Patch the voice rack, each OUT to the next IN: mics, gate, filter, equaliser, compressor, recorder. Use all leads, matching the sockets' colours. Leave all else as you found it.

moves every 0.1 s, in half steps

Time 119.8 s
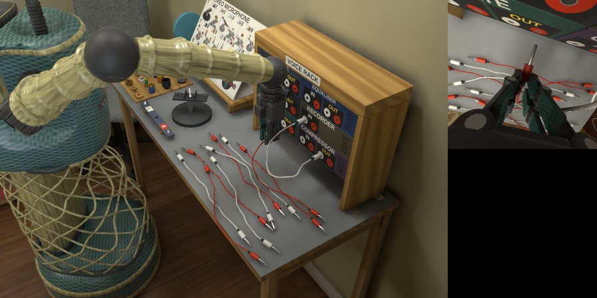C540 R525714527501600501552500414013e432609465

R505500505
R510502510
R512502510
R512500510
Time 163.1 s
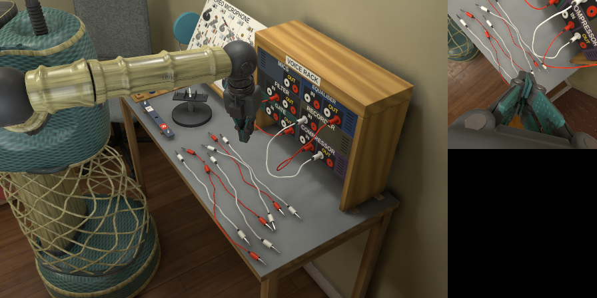C540 R504676483508599514593497464000e390609428

R452572594492448502500e528510504
R452574594492448502500e531506512
R453574598492448500500e536504517
R452572600492448500500e541502522
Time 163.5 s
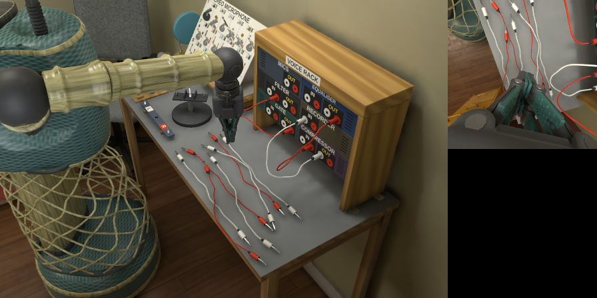C540 R493692504504600509600496502000e396610430

R451572598493450497500e545500527
R453572598493450497500e550500532
R451572598493456497500e555498537
R449574599495464497500e558496543
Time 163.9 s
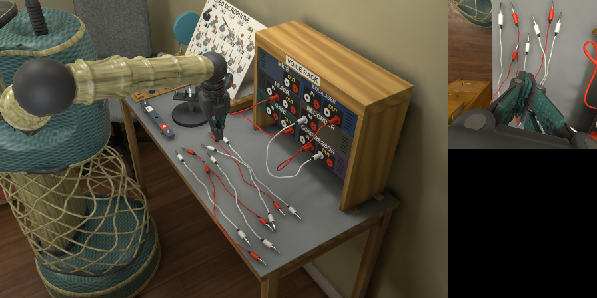C540 R483708525503600503592496538000e407610438

R447576597500476498500e560496551
R448582591500488500500e563500556
R463594575500494500500e570510559
R486598560e576520558
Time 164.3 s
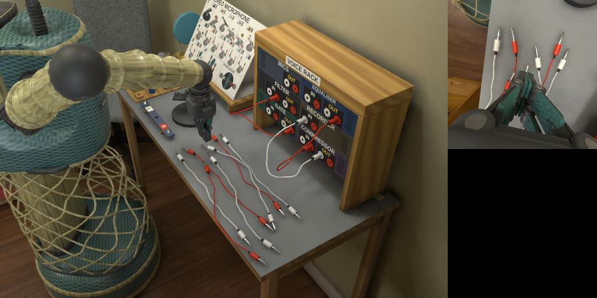C540 R472726544504600502587496549000e421610450

R532574555e576526558
R570542553502502500528e569528557
R582518550e556526552
R575506544e544520544
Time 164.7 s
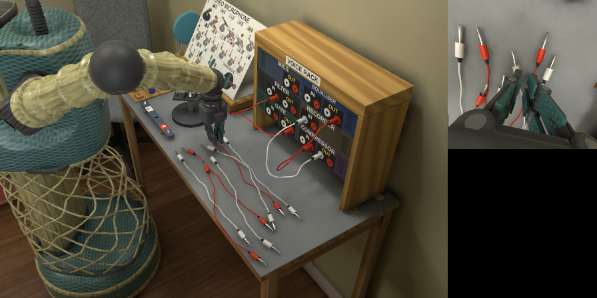C540 R481737554504600502587496550012e436615463

R556500531e531514532
R537498521e519508521
R521498510
hold
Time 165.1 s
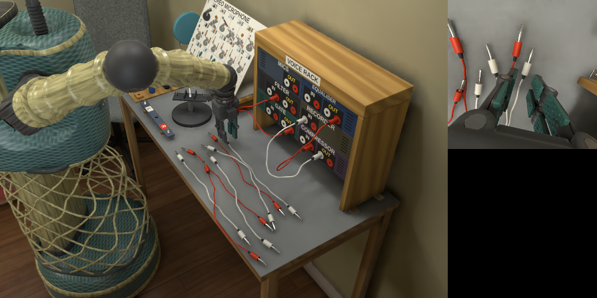C540 R492737560504600503587496549028e441617469

hold
hold
R502514498
R502530498500502498500
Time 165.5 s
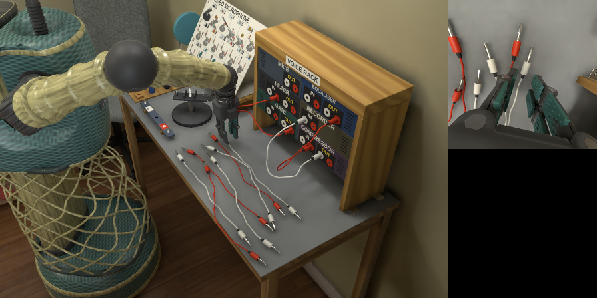C540 R492738560504600503587495549028e441618469

R502542500
R502540500
R502530502e515522501
R502518500e508512498
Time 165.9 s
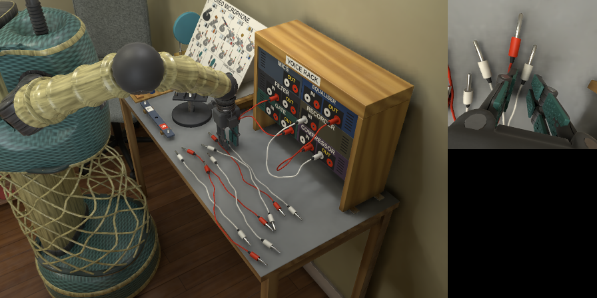C540 R493746560505600503587495548028e444621471

Re504506499
R500510500
hold
hold
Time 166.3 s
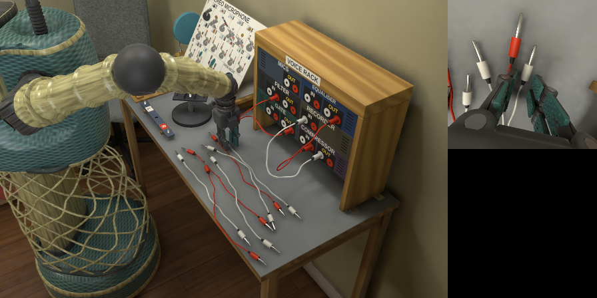C540 R493746560505600502587495548028e445621471

R500508500502500500472
hold
hold
hold
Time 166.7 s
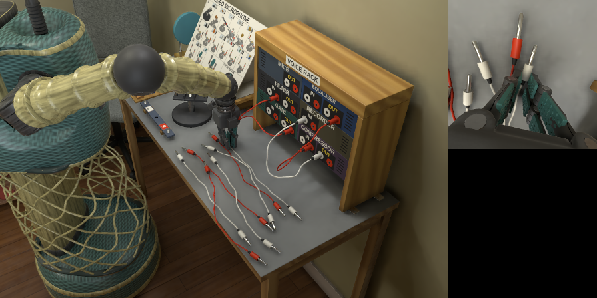C540 R492746560505600502588495548014e445621471

hold
hold
R502500500
R500490500
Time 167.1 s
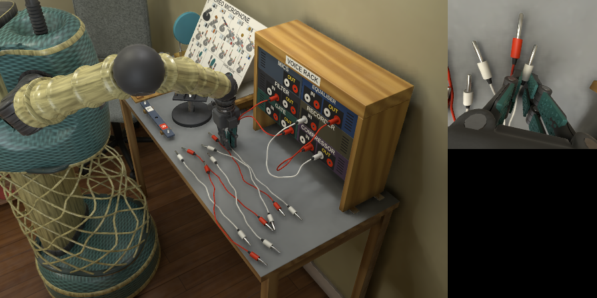C540 R493746560505600502588495548013e444621470

R483472489
R453452471
R428444450e432460439
R418450430500502500500e418466419
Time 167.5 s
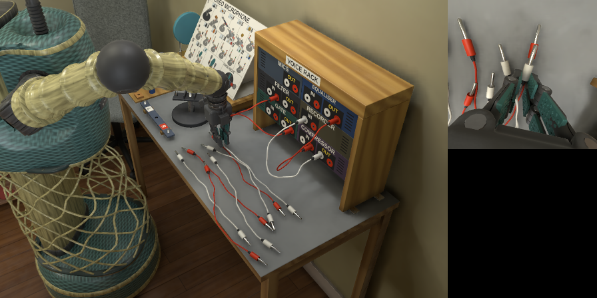C540 R484738554506600503587494548013e435615463

R436448409502512498500e402472406
R470434398503522493500e389474403
R500422396504534489500e385478412
R521420397505546485500e389478429
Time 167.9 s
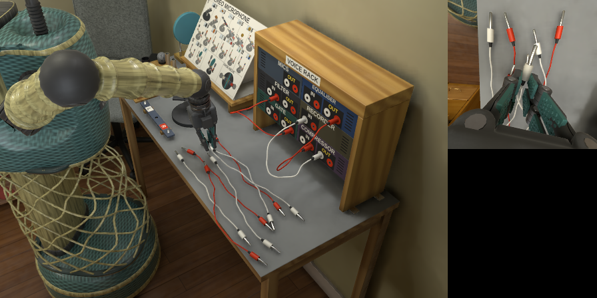C540 R476724533512599505593487534013e412609442

R532420399504552481500e397476446
R535420403501556477500e406472463
R535418405497556476500e415470477
R537418406495556477500e427468491
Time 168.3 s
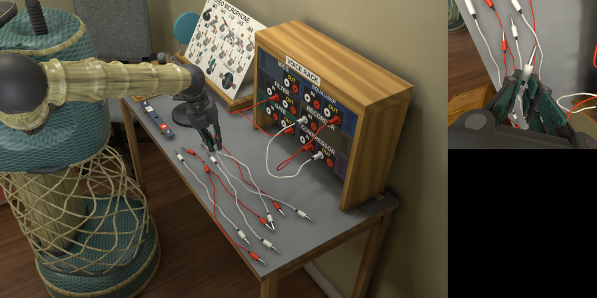C540 R483707512528596499596472495013e391605432

R538418408493556477500e439464503
R538420410491556477500e452460514
R544418429489558478500e478448539
R559416459488558480500e513434573
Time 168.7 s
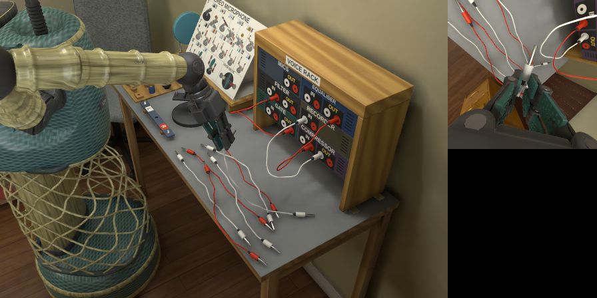C540 R491690494540590481580456460013e381597434

R564434515484556481500e563442595
R559466584482556481500e619474600
R550494620482550483500e642490613
R545510625485540489500e631484634
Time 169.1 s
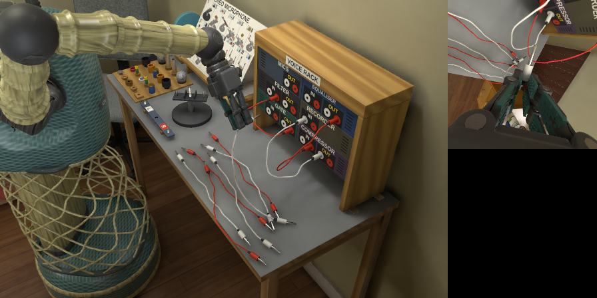C540 R504681506538581455553441438013e401589455

R543522616490530492500e611486640
R557546594493520495500e603508619
R572572560497510497500e595536584
R575594509e580554538
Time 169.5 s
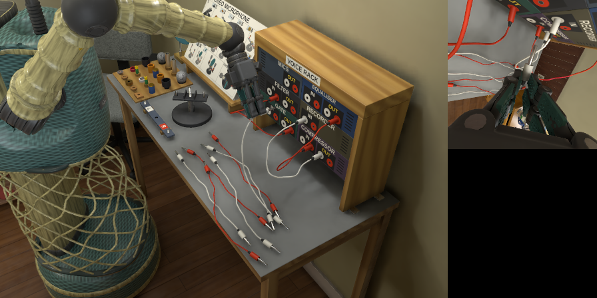C540 R516691526532577444540436434013e424591481

R567598469e564558503
R557592451e550556487
R549578453e538550486
R534552466e524536489
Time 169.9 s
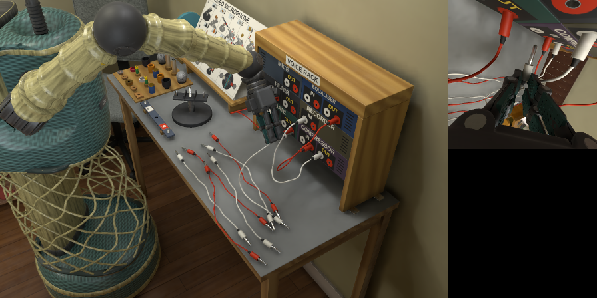C540 R529710519532577445539436434013e436603481

R516526480e512518491
R504508491e505508495
hold
hold
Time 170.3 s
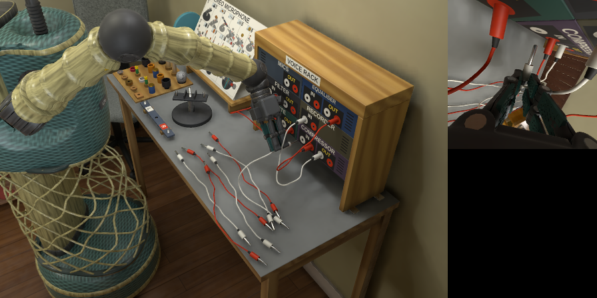C540 R531714516533577445539436434013e438605480

hold
hold
R505500505
R512500510498500500500
R515500511
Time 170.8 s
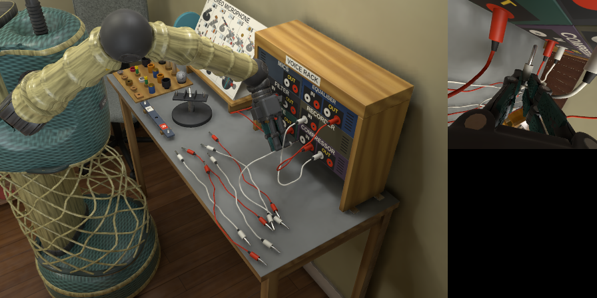C540 R532714517533577445540436434013e439605482

R512500510500502500500
R514504507
R515506505500500500500
R516504507
